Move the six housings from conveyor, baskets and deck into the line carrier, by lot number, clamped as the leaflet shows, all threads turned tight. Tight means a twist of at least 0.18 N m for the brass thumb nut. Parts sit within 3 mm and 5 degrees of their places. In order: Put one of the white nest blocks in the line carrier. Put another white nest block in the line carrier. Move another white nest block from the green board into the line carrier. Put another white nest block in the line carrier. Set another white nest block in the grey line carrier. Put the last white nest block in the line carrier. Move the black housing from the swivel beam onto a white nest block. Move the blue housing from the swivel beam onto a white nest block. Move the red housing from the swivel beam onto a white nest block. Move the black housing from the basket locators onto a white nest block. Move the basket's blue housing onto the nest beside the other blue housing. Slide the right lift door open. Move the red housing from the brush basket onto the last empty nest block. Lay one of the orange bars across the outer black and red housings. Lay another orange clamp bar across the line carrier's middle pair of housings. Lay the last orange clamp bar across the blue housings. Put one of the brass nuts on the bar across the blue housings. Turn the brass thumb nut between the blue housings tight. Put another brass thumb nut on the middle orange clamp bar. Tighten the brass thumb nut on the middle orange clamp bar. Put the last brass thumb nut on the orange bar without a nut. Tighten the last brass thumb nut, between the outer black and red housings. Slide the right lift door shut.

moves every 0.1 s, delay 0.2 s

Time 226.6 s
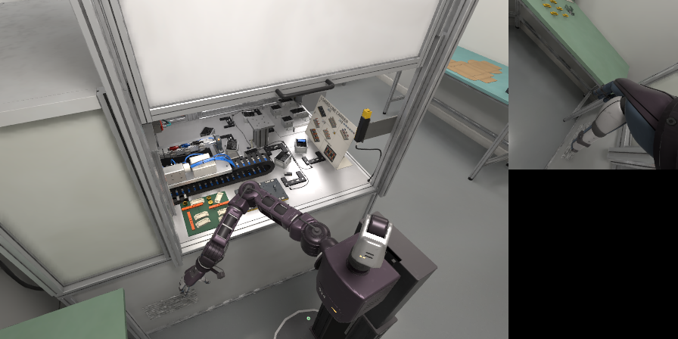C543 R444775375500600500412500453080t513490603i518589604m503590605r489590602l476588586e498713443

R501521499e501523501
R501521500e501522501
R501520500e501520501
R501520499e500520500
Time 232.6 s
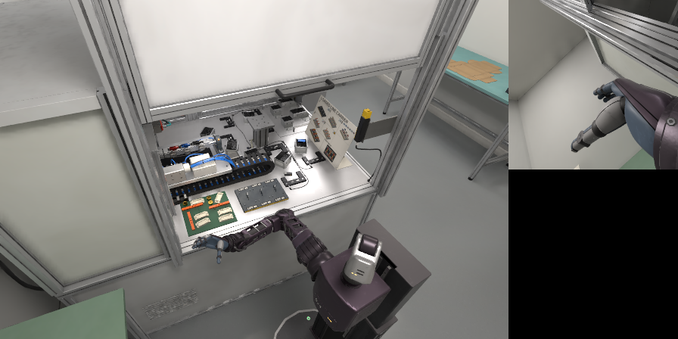C543 R460726389479461410427446541080t513490603i518589604m503590605r489590602l476588586e537771454

R500475542481509504500
R501480538482509504500
R503487530482508505500
R505494523482508505500
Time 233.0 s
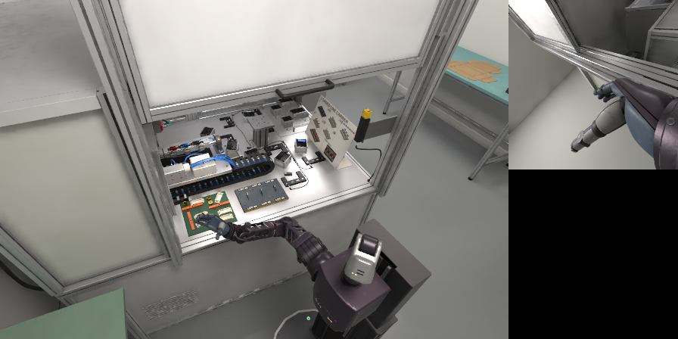C543 R460714409470437429438456565080t513490603i518589604m503590605r489590602l476588586e540783446

R506502515482507506500
R507507510482507506500
R508511506482506506500
R508512505482506507500
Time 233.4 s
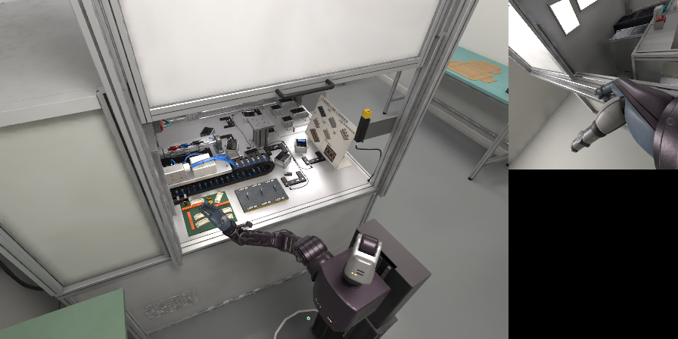C543 R462713418470419450448470580080t513490603i518589604m503590605r489590602l476588586e538794433

R509513505482506507500e496516471
R509513505482506507500
R509512505482506507500
R508511505483506507500
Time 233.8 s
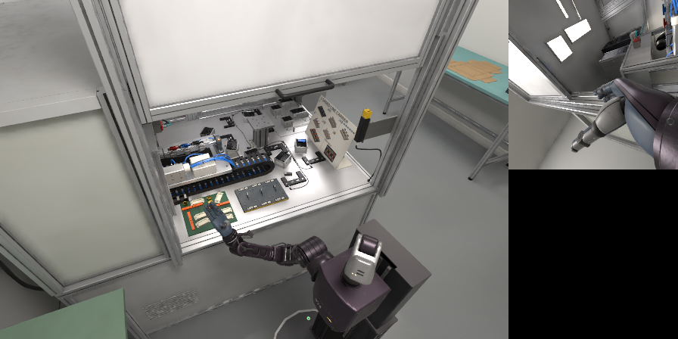C543 R466718421475407475457487590080t513490603i518589604m503590605r489590602l476588586e537801420

R508512505483506507500
R508512505483506507500
R508511505482506507500
R508511505482506507500
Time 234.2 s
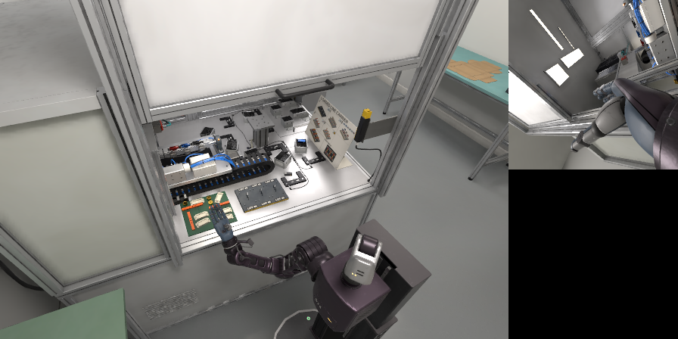C543 R469722424482402497465503594080t513490603i518589604m503590605r489590602l476588586e535804411

R508510505483506507500e490500480
R507509504485505506500e491498490
R506508504487504505500e491497495
R505506503490503504500e493498496
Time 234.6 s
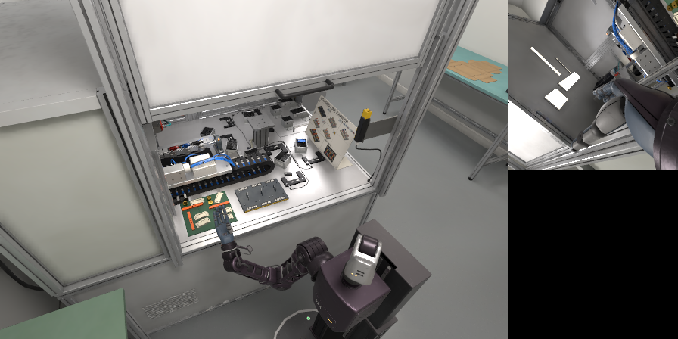C543 R472727427492403522471523593080t513490603i518589604m503590605r489590602l476588586e531806399

Re495499498
R502500499498501501500
R501500499
hold
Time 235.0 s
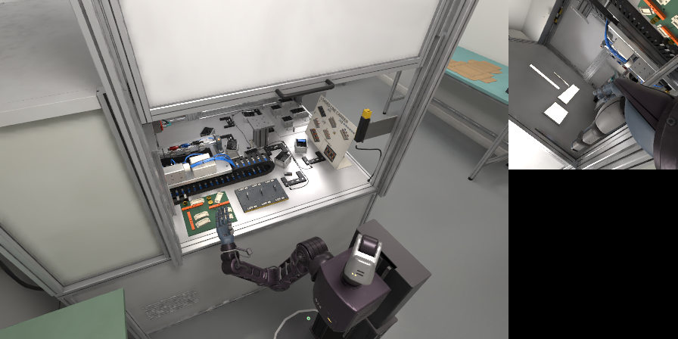C543 R474729429497406533473532591080t513490603i518589604m503590605r489590602l476588586e528805397

hold
R501499500
R501497502499500502500
R503494505497500505500
R505492510494500509500e487495492
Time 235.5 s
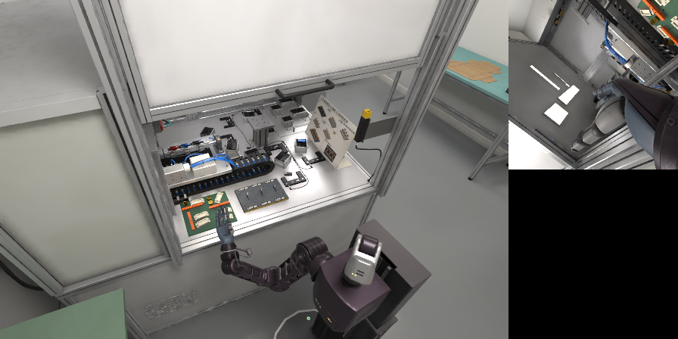C543 R474729429498406534473533591080t513490603i518589604m503590605r489590602l476588586e528805397

R507490515491500512500e482493487
R509488519488500516500e476490483
R512488523486500520500e471487480
R515489527484501523500e467483477
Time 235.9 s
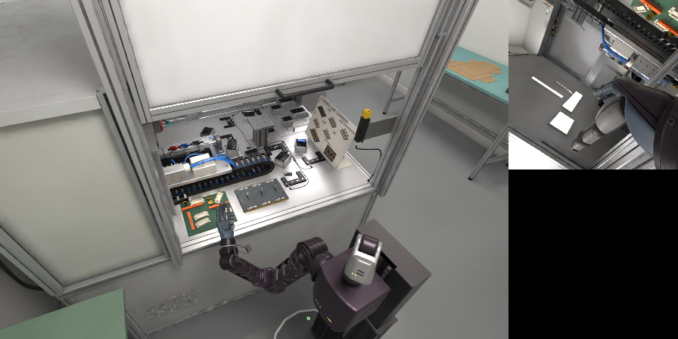C543 R476726435510410542469537587080t513490603i518589604m503590605r489590602l476588586e523803394

R517493530482501526500e464478475
R518497531480501529500e462472473
R519503531479501532500e462466472
R519509530478501534500e462460471
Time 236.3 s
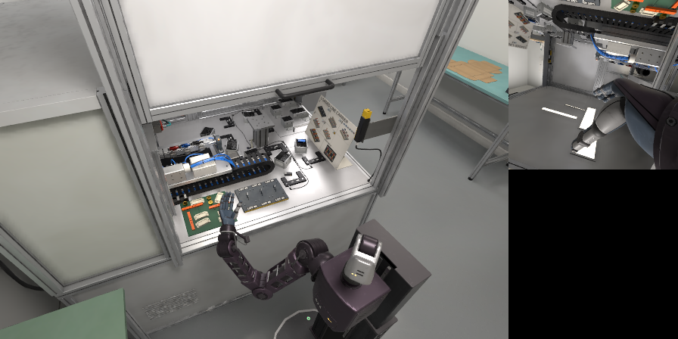C543 R484723448542434563454544577080t513490603i518589604m503590605r489590602l476588586e507794383

R517516526477502536500e463454471
R515522522476503538500e464447472
R510527517475504539500e468442474
R504531511475504538500e473437477
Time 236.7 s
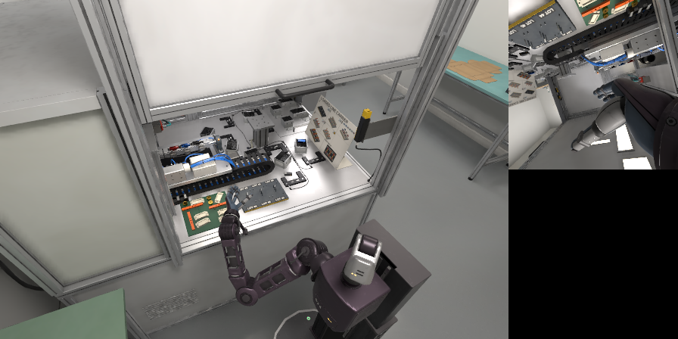C543 R491731460566484574435538566080t513490603i518589604m503590605r489590602l476588586e492776372

R498533504475505538500e479436479
R492533496475505537500e485435482
R487531489474506536500e489433486
R482527483474506535500e494433489
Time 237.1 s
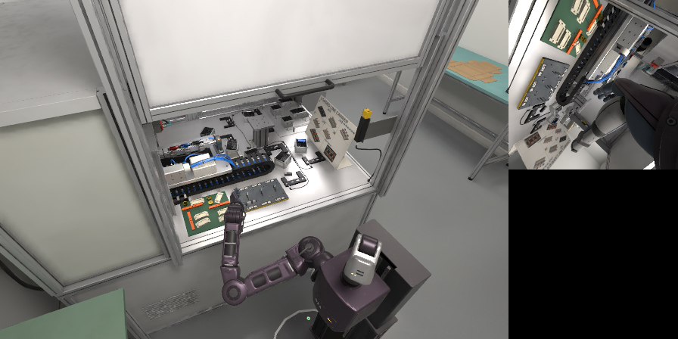C543 R491744463565537567424524561080t513490603i518589604m503590605r489590602l476588586e484757365

R478522479476506532500e500436491
R476516475477505530500e505438493
R475511473478505526500e508444496
R476506473480505523500e510451499
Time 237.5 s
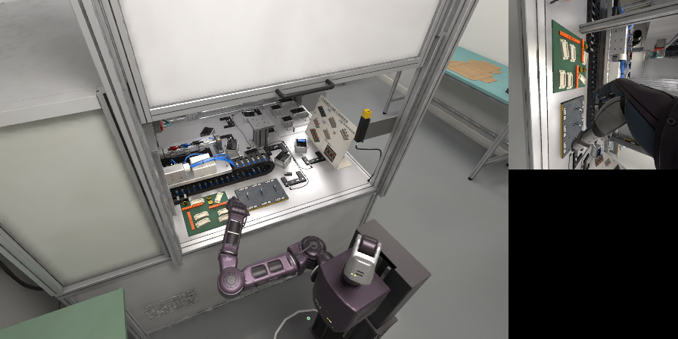C543 R481757454537585538422506562080t513490603i518589604m503590605r489590602l476588586e482725359

R477502474481504521500e511456500
R481499476484503518500e511463502
R484497479486502514500e511469502
R487496483489502511500e509476502
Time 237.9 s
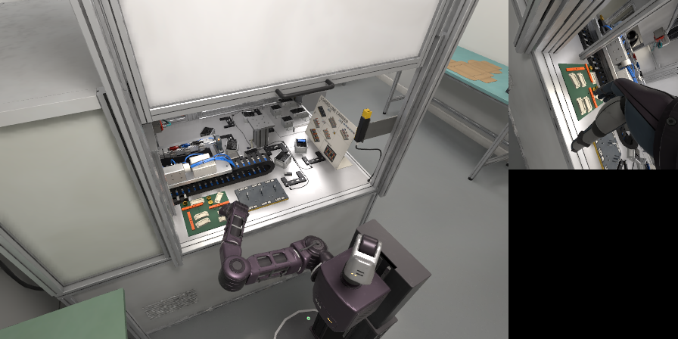C543 R471760444513598514425501566080t513490603i518589604m503590605r489590602l476588586e485711358

R491496487492501508500e507483502
R495497492495501505500e504490501
Re501497501
hold
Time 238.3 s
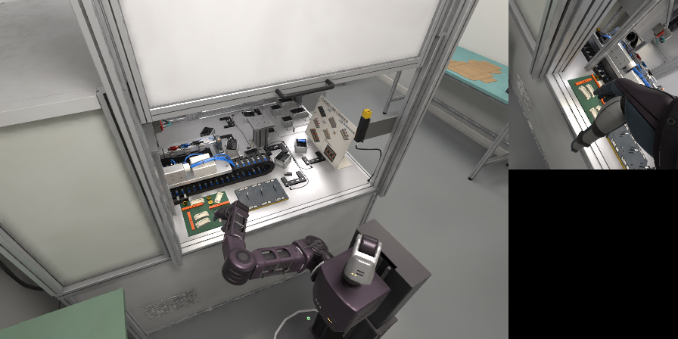C543 R466758437499600500426499568080t513490603i518589604m503590605r489590602l476588586e490700359

hold
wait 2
B502498500
B510490500
B521478500
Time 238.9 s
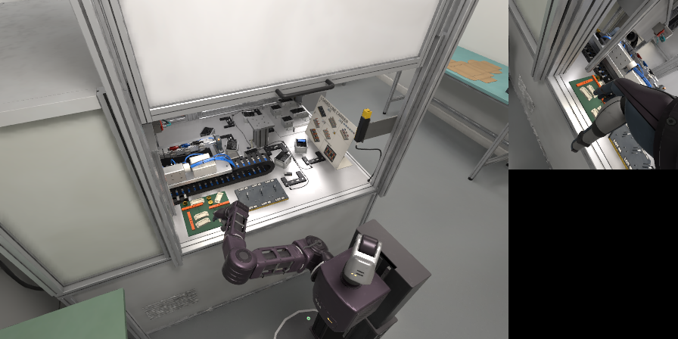C543 R466758437499600499426499568080t513490603i518589604m503590605r489590602l476588586e489700359

B530469499
B536464499
B535465499
B529471499
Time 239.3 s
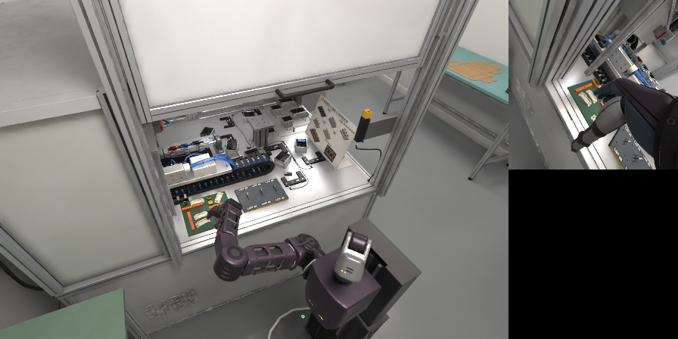C543 R456758440498600500427499568080t513490603i518589604m503590605r489590602l476588586e479700363

B519481500
hold
hold
hold
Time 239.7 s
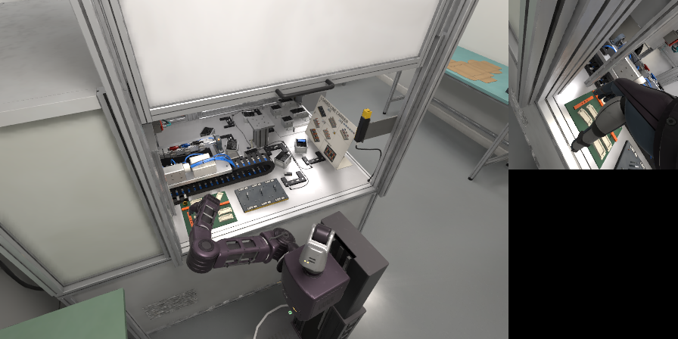C543 R437759446499600499427500568080t513490603i518589604m503590605r489590602l476588586e462700368

hold
hold
hold
hold
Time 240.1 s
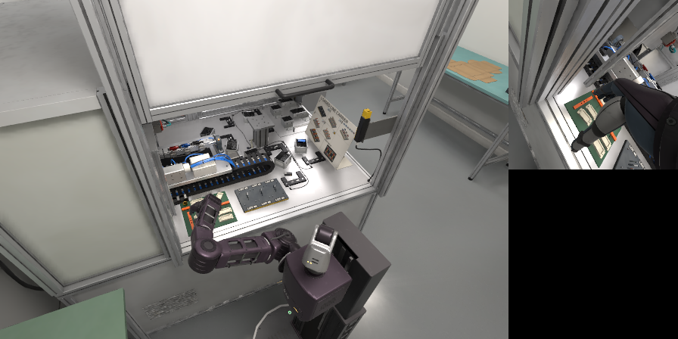C543 R438758446498600499427499568080t513490603i518589604m503590605r489590602l476588586e462700368

hold
hold
hold
hold
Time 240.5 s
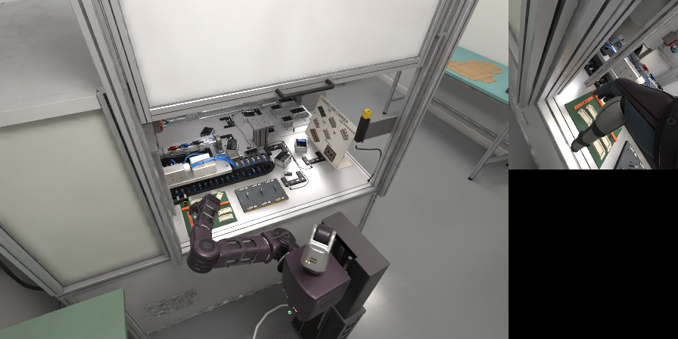C543 R438758446499600499427499568080t513490603i518589604m503590605r489590602l476588586e462700368

Rm500498500
Ri498500500m500484499r500491501l500498501
Ri496500500m500463488r500464495l502480506
Ri496500500m501453468r502446473l505455497
Ri497500500m502463463r502455456l506448474
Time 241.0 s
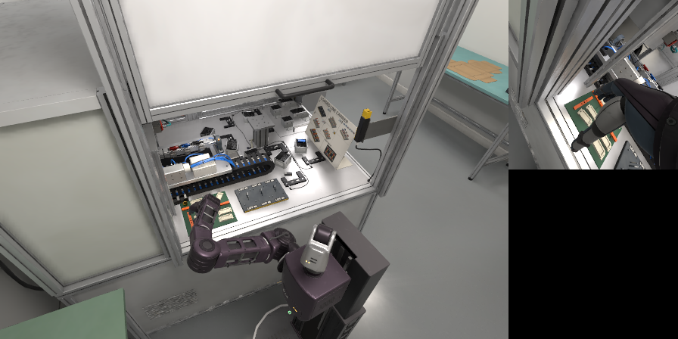C543 R438758446499600499427499568080t513490603i517589604m503580605r489585603l477586587e462700368

Rm502483472l504466460
Rr501496480l502488467
Rm500499494l500499487
Rt500501500i500499500m500500496r500501495l500501495
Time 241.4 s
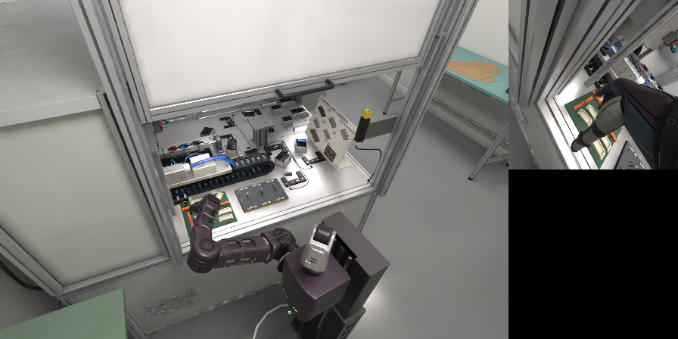C543 R438758446499600499427499568060t513490603i513589604m505537567r491533561l482532559e462700368

R502497505500499500500t500512501i500489501
R505494515501497500500t500512501i500487501
R507491527501495499500t500515501i500485501
R509488537502493499500t500512500i500487500
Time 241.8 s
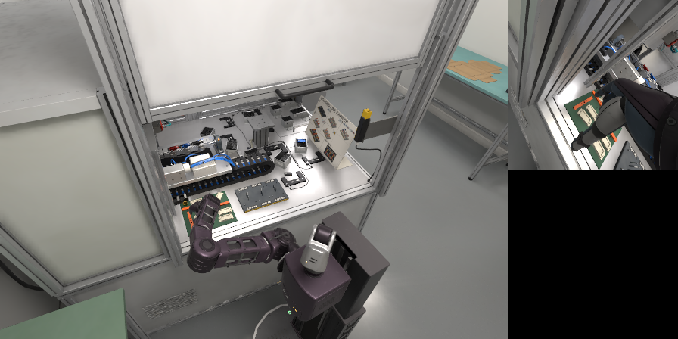C543 R438758447499600500426499567051t513496604i513582605m505537563r492534556l482533550e461699371

R511486543502491499500t500502500i500498500
R512486548502490499500t500513499i500488499m500500499r500500499l500500499
R513489550502490499500t500504500i500496500m500500499r500500501l500499500
R513494551502490500500t500503500m500499500r500500501
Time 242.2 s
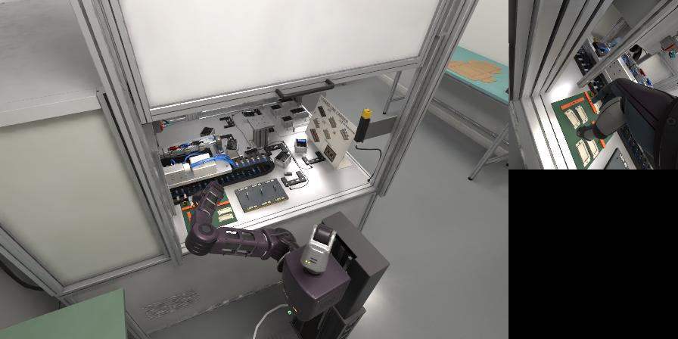C543 R441753463500600502419499559034t513507605i513570605m505537563r492534555l482533550e458694389

R513497551502490499500t500505500i500495500m500499500r500500501e506496559
R512498551503490499500t500501500i500501500m500500501e511497559
R512504549503490499500e518495558
R511513547503490500500e518502556
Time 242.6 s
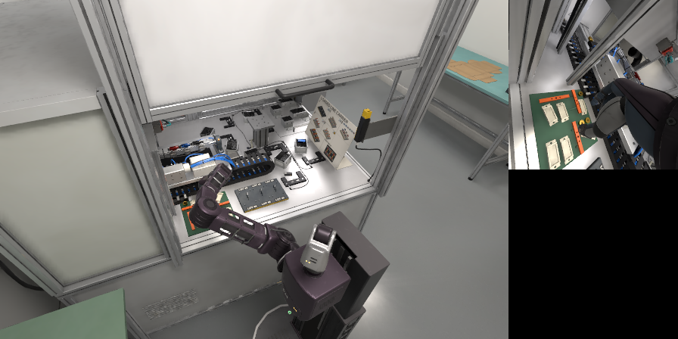C543 R446751484502600504411500547023t513514605i513563605m505536562r492534556l482532550e461692413

R510525540502492500500t500499500e514513550
R508537532502494500500e508522542
R505545525502495500500e506526536
R505547522502495500500e507528534
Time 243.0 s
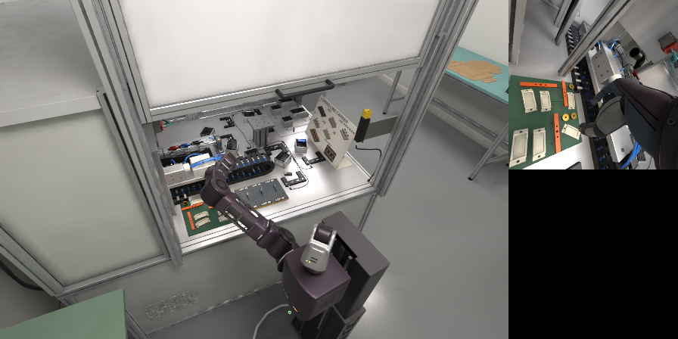C543 R450756501502600506407500536024t513514604i513565605m505537563r492534556l482532550e466694429

R506547521502496500500e509530533
R506547522501496500500e512532533
R505545522501496500500e515532532
R505543520502496499500
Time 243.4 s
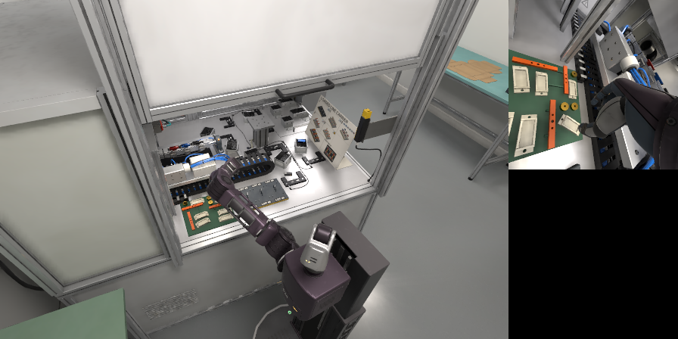C543 R453775511502600508404500529025t513513604i513565605m505537563r492534556l482532550e469704443

R504535516502496500500
R503525511501497500500
R502515507
R501508503
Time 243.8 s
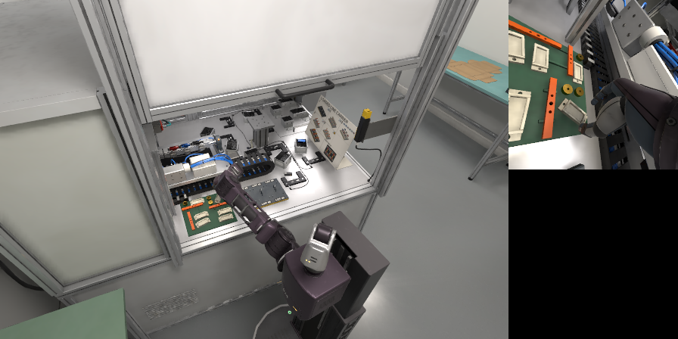C543 R455792520503599510403500523025t513513604i513565605m505537563r492534556l482532550e475717454

R501503500
hold
hold
hold
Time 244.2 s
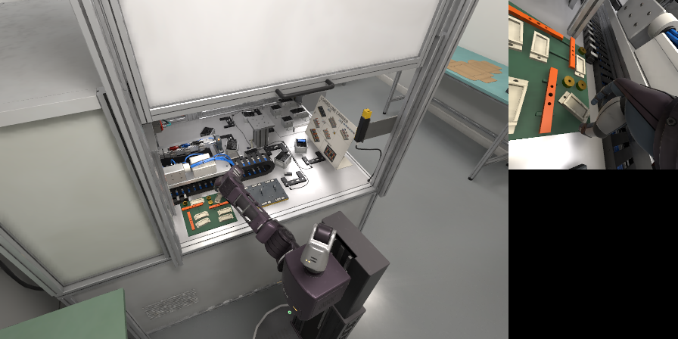C543 R455797522502599510402500522025t513513604i513565605m505537563r492534556l482532550e477721457

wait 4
R499499499
hold
hold
R500501498
R494507500
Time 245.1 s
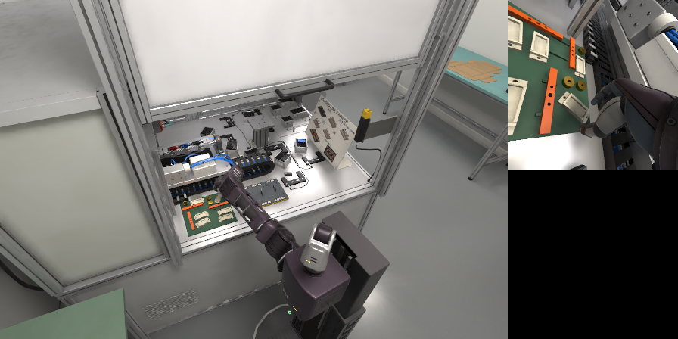C543 R455797522502599510402500522025t513513604i513565605m505537563r492534556l482532550e477721457

R489514502
R489517503
R493517502501500500500
R497513500
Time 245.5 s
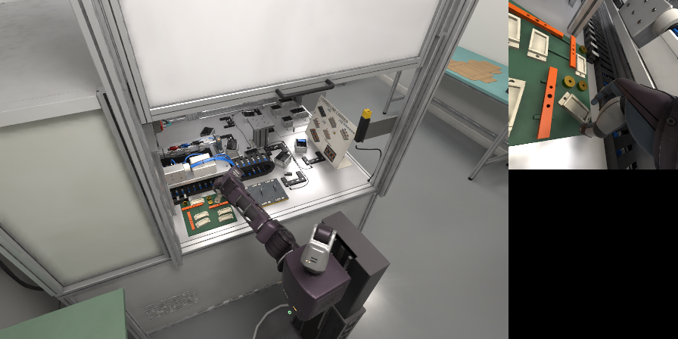C543 R453800522502599510402500522025t513513604i513565605m505537563r492534556l482532550e478723458

R499508498
R500503498
hold
hold
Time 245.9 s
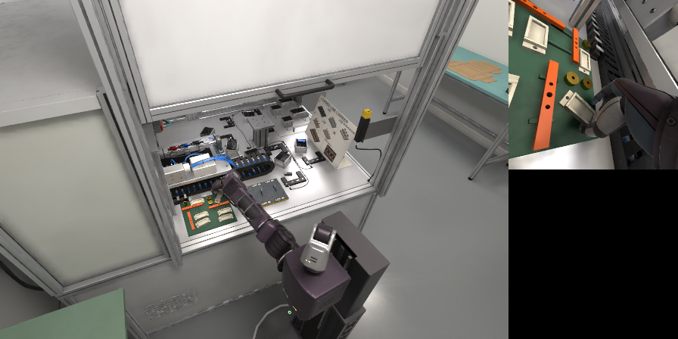C543 R451806523503599511402500522025t513513604i513565605m505537563r492534556l482532550e481727460

hold
Rt500505500i500495500
hold
Rt500505500
Rt500504500i500496500
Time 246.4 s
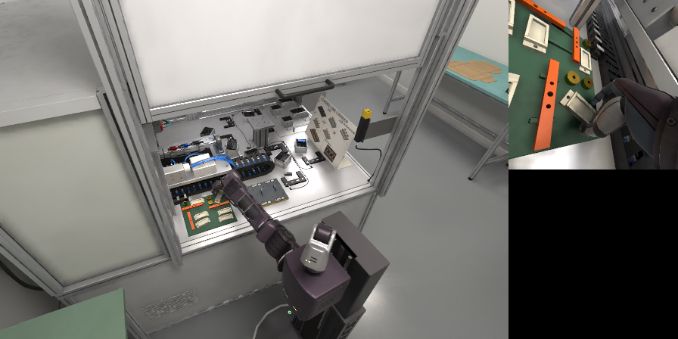C543 R451806523502599511402500522020t513516605i513562605m505537563r492534556l482532550e481727460

Rt500504500i500496500
Rt500504500i500496500
Rt500502500i500498500
Rt500508498i500493498m500500498r500500498l501501499
Rt501513496i501487496m500500497l501500498
Rt501515496i502486496r500500497
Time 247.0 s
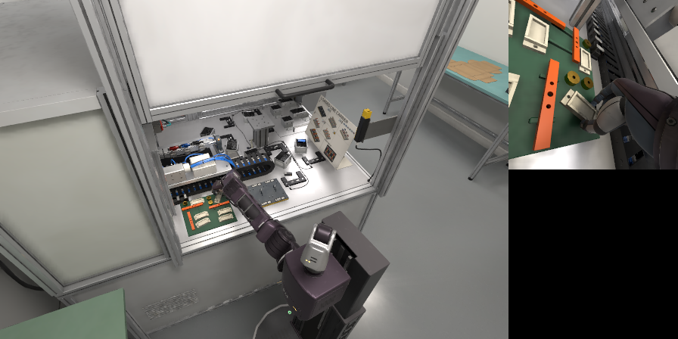C543 R451806523502599511402500522016t513519605i513559606m505537563r492534556l482532550e481727460

R501494498t501515496i502485496m500500497l501500498
R503485497m500500497r500500498l501500498
R510478497500503500500r500500498
R519476498499507500500m500500497r500500498l500500498
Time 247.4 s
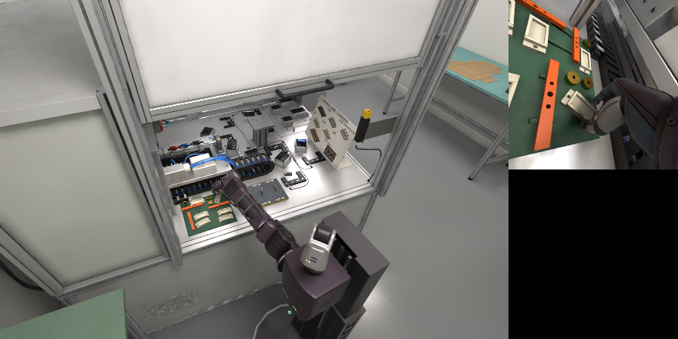C543 R451805523502599511402500522014t513520604i513558605m505537560r492534553l483533548e480726460

R525480500499512500500
R526487503499516500500m500500497r500500498l500500498
R526492504499518501500
R525493504499519501500
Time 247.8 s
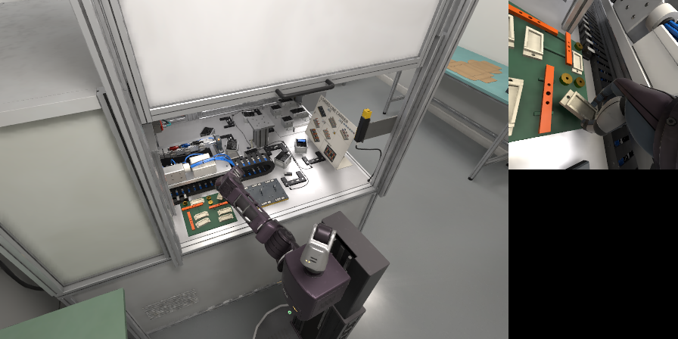C543 R458796523503600509406500534014t513520604i512558605m505537556r492533551l482533545e476719456

R524493504500520500500m500501498r500501498l500501499
R524493505500520500500
R524494505499519500500
R524494504499519500500
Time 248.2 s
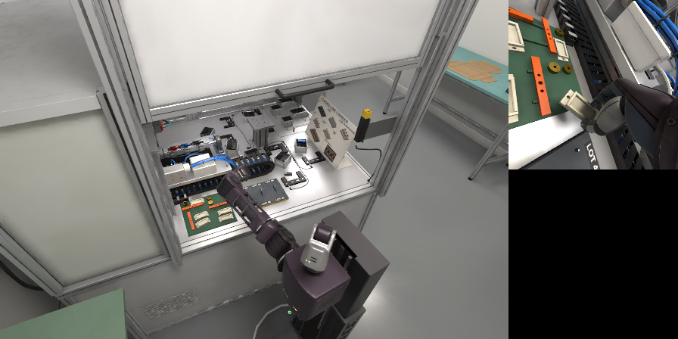C543 R468794525504600507418499557014t513520604i512558605m505537553r492534549l482533544e475717454

R524494504499519500500e501496500
R524493504499518500500r500501499l500501499
R524493504499519500500
R524493504499519500500
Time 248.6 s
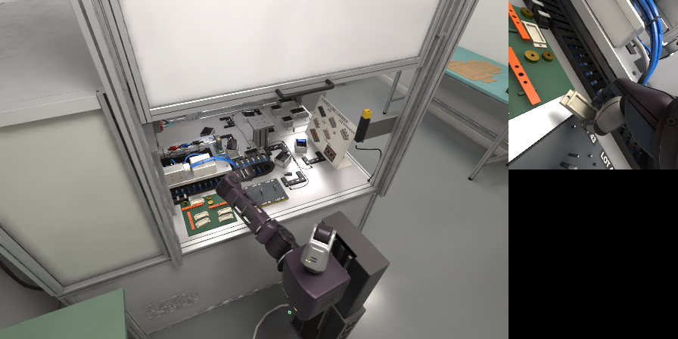C543 R478792527505600504436500577014t513520604i512558605m505538553r492534548l482534544e475715454

R522500504500517500500
R518511503500514500500r499501499
R512519502500510500500
R506521501
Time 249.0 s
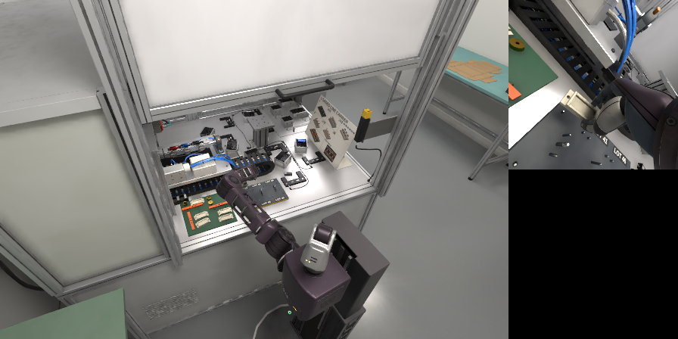C543 R487791529506600502457501590014t513520604i512558605m505538553r492535547l482535543e475716454

R502517499
R500510498500500500500
R500504498
hold
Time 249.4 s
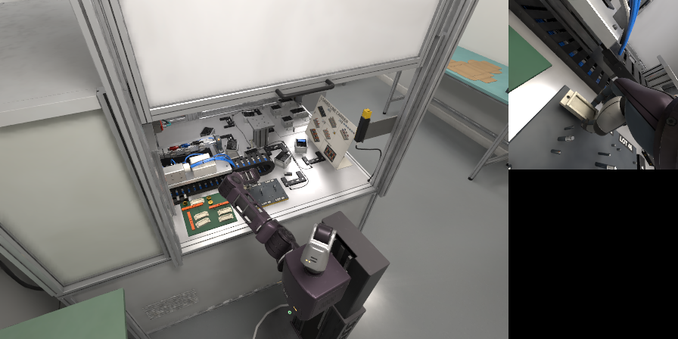C543 R490798530506600501463501593014t513520604i512558605m505538553r491536547l482535543e477719456

hold
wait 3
R500500498500500501500
R501502497500501502500
R503504497500501503500
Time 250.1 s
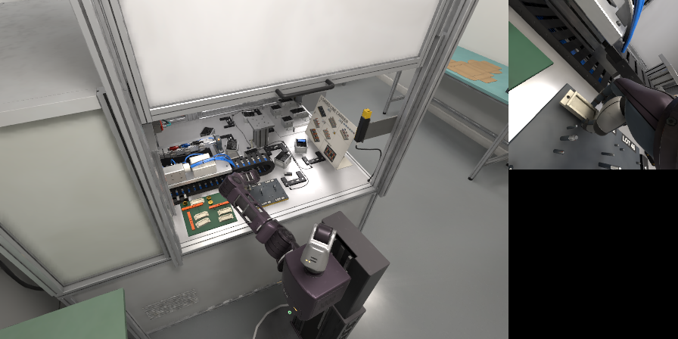C543 R490799530506600501463501593014t513520604i512558605m505538553r491536547l482535543e477719457

R502505497
R501505498
R500505499
R500504499
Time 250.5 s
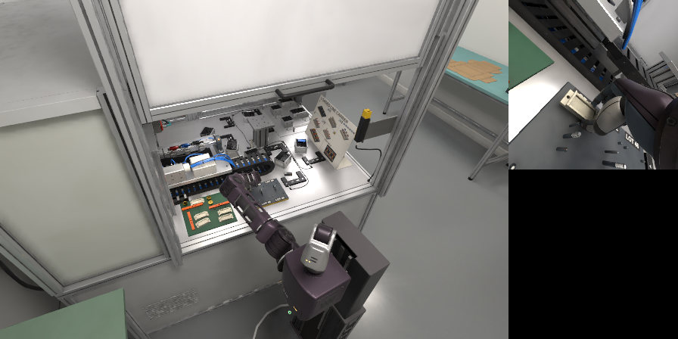C543 R490801529503600501464500593014t513520604i512558605m505538553r491536547l482535543e478720457

R500504498
R500503498
hold
R500500499
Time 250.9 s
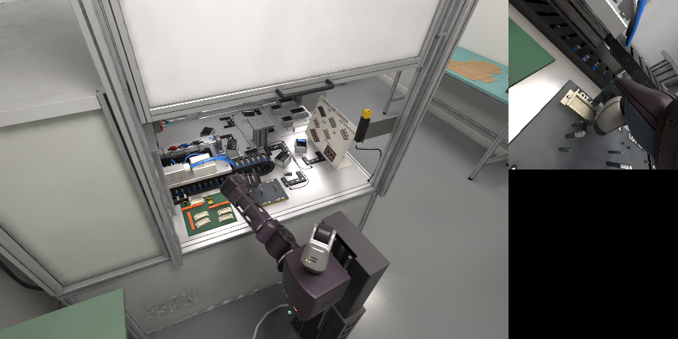C543 R490803529503600501464500593014t513520604i512558605m505538553r491536547l482535543e478721458

hold
Rt500515496
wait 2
Rt500509498i502491498
Rt500502500i500498500
Rt500498500i500502500
Rt500496500i499504500
Ri500504500
hold
Rt500498500
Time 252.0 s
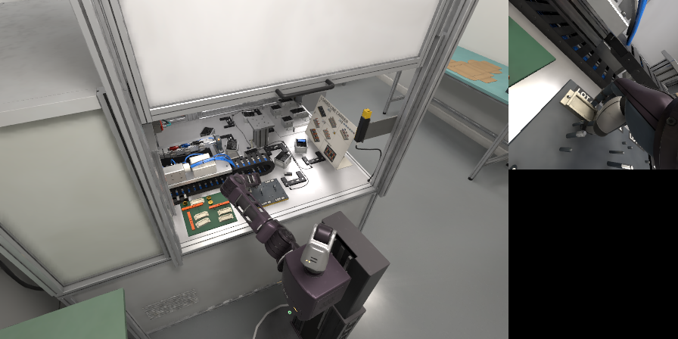C543 R490803529503600501464500593020t512517604i512561605m505538553r491536547l482535543e478721458

hold
R500496499
R500486499i500502500
R497475496i500501500m500499503r500499502l500500501
R492467490500499500500m500500505r500499503l500499502
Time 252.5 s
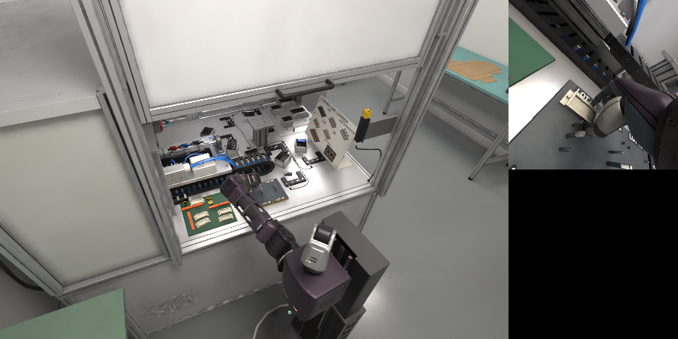C543 R490802529503600501464500593022t512515604i512562605m505538553r491536547l482535543e478721458

R483469483501498499500m500500505r501497504l501498505
R472483473501497499500m500500505r500499505e484478477
R464497465500496499500m500500504l500499503
R460504461500495498500m500499504r500500502
